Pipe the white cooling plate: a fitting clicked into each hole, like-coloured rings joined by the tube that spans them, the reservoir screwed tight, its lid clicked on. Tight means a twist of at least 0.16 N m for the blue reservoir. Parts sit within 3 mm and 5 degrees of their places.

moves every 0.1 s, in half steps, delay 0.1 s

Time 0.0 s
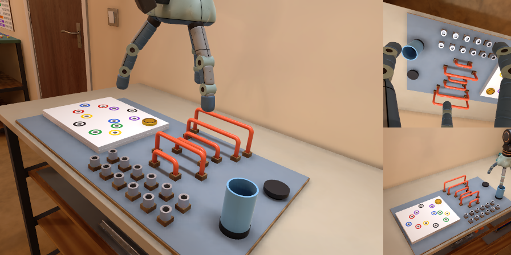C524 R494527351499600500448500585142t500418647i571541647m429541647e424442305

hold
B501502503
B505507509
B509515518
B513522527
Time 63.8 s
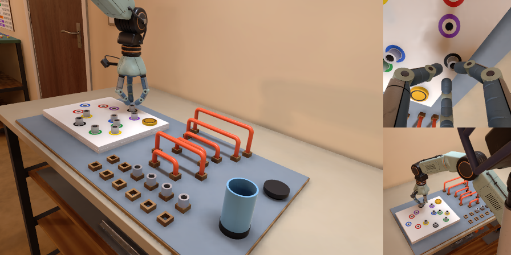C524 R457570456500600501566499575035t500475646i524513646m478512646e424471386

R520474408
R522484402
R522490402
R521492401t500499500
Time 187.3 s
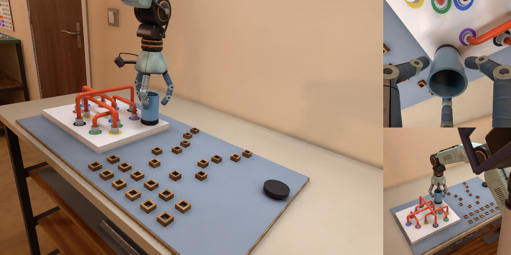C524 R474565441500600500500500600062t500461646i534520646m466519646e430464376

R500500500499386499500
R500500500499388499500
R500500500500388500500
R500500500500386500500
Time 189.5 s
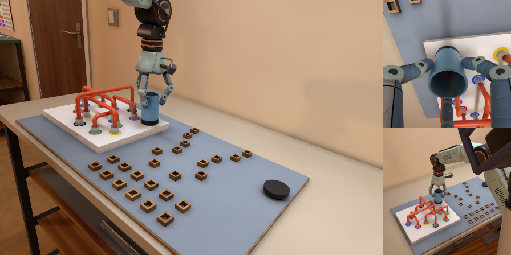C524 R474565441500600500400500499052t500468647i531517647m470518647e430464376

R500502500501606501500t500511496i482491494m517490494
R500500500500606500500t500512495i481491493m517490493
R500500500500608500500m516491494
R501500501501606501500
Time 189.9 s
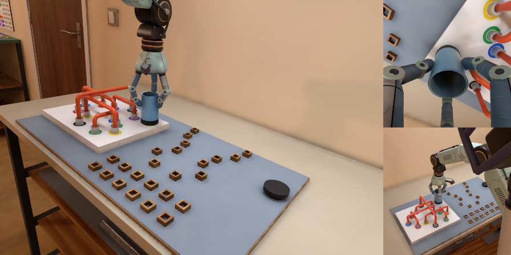C524 R474565441500600500430500571048t500469646i530516646m473516646e430464376

R501500501501606501500
R500500503500606500500
R500500503500608500500
R501500501501608499500
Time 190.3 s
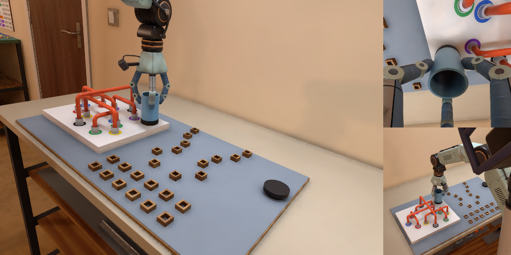C524 R474565441500600500504500600048t500468646i530515646m473515646e430465376

R501500501501604499500
R501500501501606501500t500513496i482493494m515493495
R501500501501608501500
R501500501500606500500
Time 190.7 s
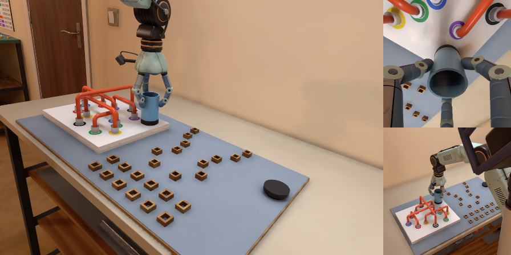C524 R474566440500600500575500566048t500468646i529515646m473515646e430464376

R503500503501604499500
R503500503501604499500
R503500503503606500500
R503500503503608500500
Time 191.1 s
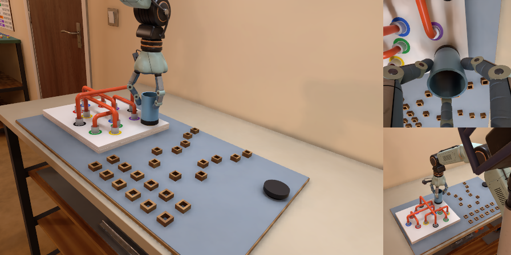C524 R473566441500600499600500492048t500468646i529515646m472515646e430465376

R503500500500606500500i484492494
R503500500500606500500
R504500501501608499500
R503500500501606499500m517494494
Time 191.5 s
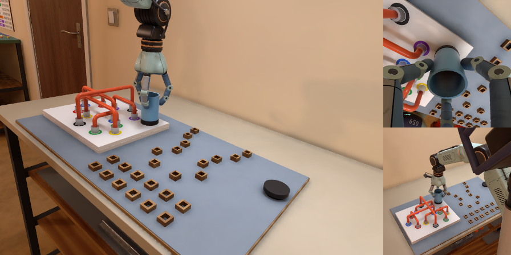C524 R473566441500600499563500422048t500468646i528515646m472515646e430465376

R503500500503606500500
R503500500503606500500
R503500500500598500500
R503500500500560500500
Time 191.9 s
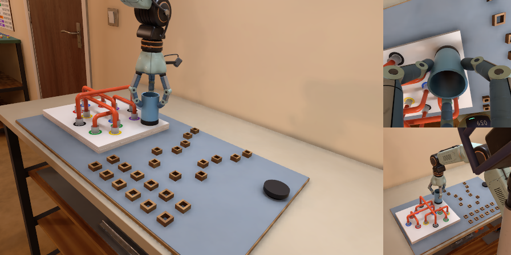C524 R473566441499600500488500401048t500469646i529516646m472515646e430465376

hold
hold
R503500500499500499500
Ri484490494
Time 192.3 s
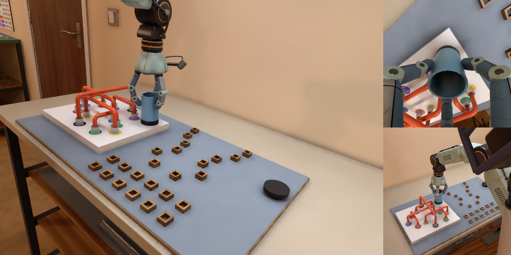C524 R474566441499600500470500405048t500469646i529516646m472516646e430465376

hold
Rt500509498i488492496m513495496
R501500499501498499500t500503499i496498499m505498499
R501500499501496499500t500499500i501501500m499500500
R503500500500492500500t500497500i502502500m497502500
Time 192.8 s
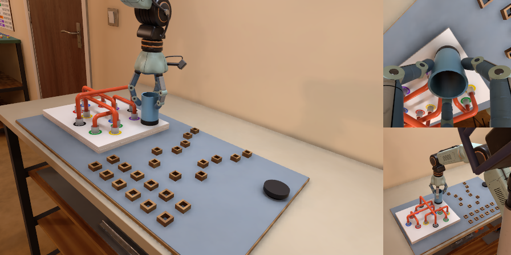C524 R474566441500600500470500405049t500468646i529516646m471516647e430465376

R503500500500480500500t500495500i504502500m496503500
R501500499500444500500t500494500i505503500m496504500
R499500499499406499500i503502500m497503500
R500500500499388499500m498501500
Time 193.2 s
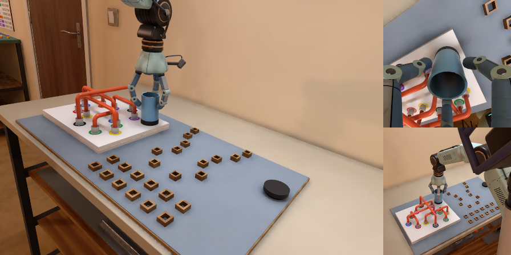C524 R474566441500600500501500400060t500463646i533519647m467519647e430465376

R500500500500386500500
R500500500500386500500
R500500500499386499500
R500500500499386499500
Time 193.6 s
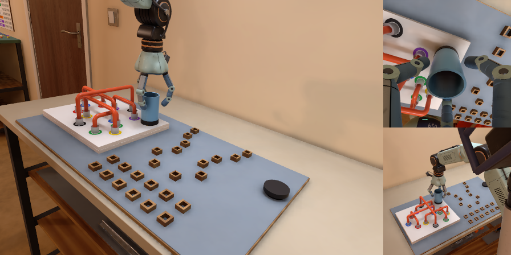C524 R474566441500600500577500436062t500461646i534519647m466519647e430464376

R500500500499388501500
R500500500499386501500
R500500500500386500500
R500500500500388500500
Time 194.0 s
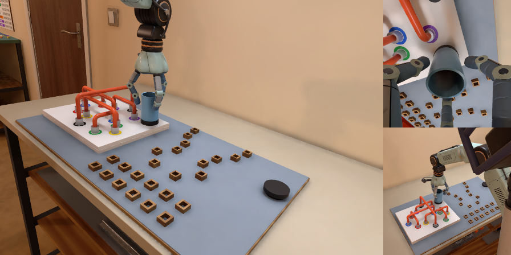C524 R474566441500600500598500518062t500461646i534519647m466519647e430464376

R500500500499388499500
R500500500499384499500
R500500500500384500500
R500500500500388500500
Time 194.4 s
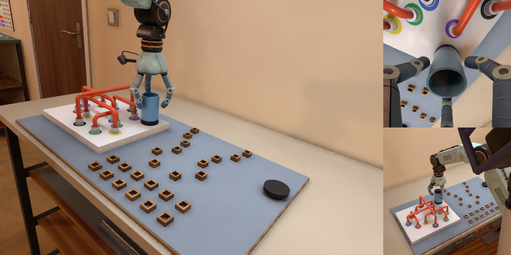C524 R474566441500600500551500586062t500461646i534519647m466519647e430464376

R500500500499388499500
R500500500499384499500
R500500500499384499500
R500500500499388499500
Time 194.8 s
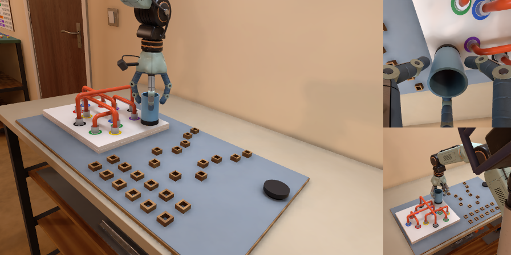C524 R474566441500600501467500594062t500461646i534519647m466519647e430464376

R500500500497388500500
R500500500499388501500
R500500500500386500500
R500500500500386500500
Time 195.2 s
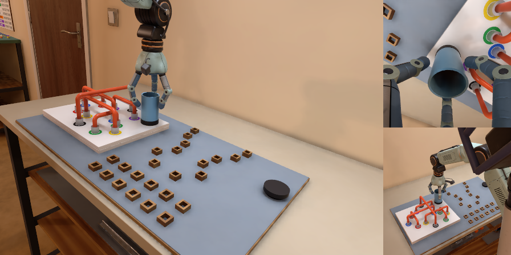C524 R474566441499600500407499537062t500461646i534519647m466519647e430465376

R500500500499386499500
R500500500499386499500
R500500500500394500500
R500500500500434500500
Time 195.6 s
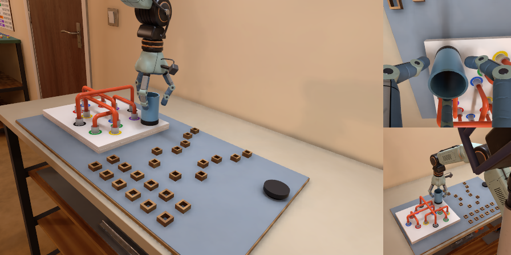C524 R474566441500600500412500453062t500461646i534519647m466519647e430465376

hold
R500500500500498500500
hold
Rt500505500i496498500m505498500
hold
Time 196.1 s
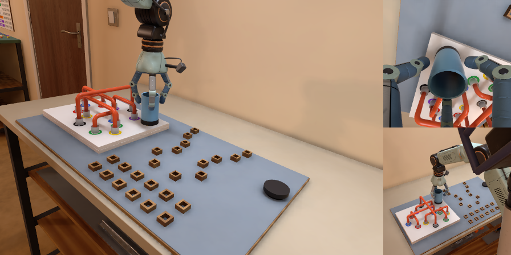C524 R474566441500600500422500437062t500461646i534519647m466519647e430465376

Ri496498500m505498500
R499500501500502500500t500504500i496498500m505497500
R500500500500512500500t500504500i496498500m500499500
R500502500500548500500t500504500i496498500
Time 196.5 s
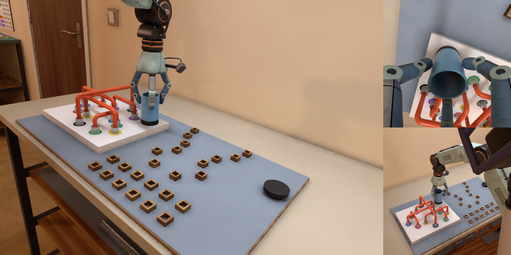C524 R474566441500600500420500441051t500468646i529517647m470518647e430465376

R500502500500586500500t500501500i499499500m502498499
R500500500501604501500t500505499i493496498m510494497
R500500500503606500500t500510497i486493495m516491495
R500502500500606500500t500513495i481491492m518490493
